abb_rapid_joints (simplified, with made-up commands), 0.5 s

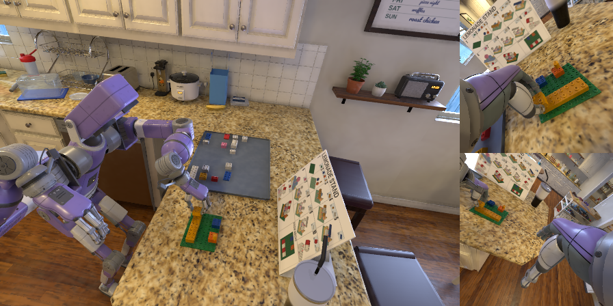R joints 138 80 -50 119 -84 108 -142, 382 -334 245, 0 0 -100, 100 0 0, 96, tips 15 -12 123, 21 106 124, 4 106 125, -13 107 122. L joints 129 14 -86 94 59 -92 86, 573 -41 62, 2 -1 -100, -99 -13 -2, 25, tips 16 -26 124, 24 -67 125, 7 -66 125, -10 -43 56. Torso joints 340. Base. Camera 811 -610 782, -18 79 -58, 96 27 8
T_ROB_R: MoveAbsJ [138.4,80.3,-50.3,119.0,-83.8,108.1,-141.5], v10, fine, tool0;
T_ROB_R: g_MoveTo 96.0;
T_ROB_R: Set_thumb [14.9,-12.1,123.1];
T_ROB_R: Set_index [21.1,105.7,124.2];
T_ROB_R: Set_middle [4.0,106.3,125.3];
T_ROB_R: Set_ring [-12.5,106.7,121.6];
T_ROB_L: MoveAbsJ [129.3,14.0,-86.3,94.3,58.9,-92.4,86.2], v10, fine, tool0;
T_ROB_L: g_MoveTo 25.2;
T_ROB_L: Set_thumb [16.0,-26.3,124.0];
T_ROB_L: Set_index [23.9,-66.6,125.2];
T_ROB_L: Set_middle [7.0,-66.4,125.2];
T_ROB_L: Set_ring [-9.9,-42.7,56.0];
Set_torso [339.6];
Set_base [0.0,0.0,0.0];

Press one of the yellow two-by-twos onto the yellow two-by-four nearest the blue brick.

T_ROB_R: MoveAbsJ [138.3,80.2,-50.3,118.9,-83.9,108.1,-141.6], v10, fine, tool0;
T_ROB_L: MoveAbsJ [127.9,13.7,-86.8,93.7,58.1,-91.8,86.8], v30, fine, tool0;
T_ROB_L: g_MoveTo 10.6;
T_ROB_L: Set_thumb [20.6,-63.3,108.0];
T_ROB_L: Set_index [20.8,-47.3,118.2];
T_ROB_L: Set_middle [5.2,-47.7,116.2];
T_ROB_L: Set_ring [-9.8,-41.9,56.7];
Set_base [0.1,-0.1,0.0];
